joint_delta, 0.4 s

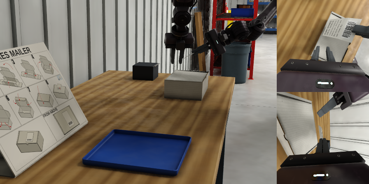R joints 50 56 -103 118 35 -47 -29, 514 -132 179, 86 18 -47, 46 9 88, 0. L joints 88 19 -111 83 -43 -2 95, 558 -26 154, 22 -36 -91, -85 -53 0, 22. Torso joints 839. Base. Camera -24 1467 400, 44 -87 -23, -89 -45 0

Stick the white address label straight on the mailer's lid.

R498490486504532493478501 L500500500500501500500500 B500500500
